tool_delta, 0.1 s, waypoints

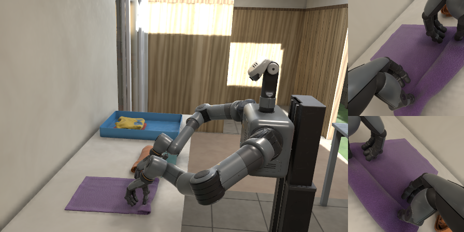R -118 775 1351, 9 100 -1, -98 9 -17, 25, tips 17 26 124, 25 68 125, 6 68 125, -14 68 121. L -131 776 1180, 10 99 -2, 93 -10 -36, 26, tips 17 -25 124, 25 -68 124, 6 -68 125, -15 -68 121. Base. Camera 1605, 1 30 95, 100 -3 0

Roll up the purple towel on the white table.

R500502499495499500506t500497500i501503500m500503500r499503500 L498498500505499500507t500504499i501497500m500497500r499497500 B500500500
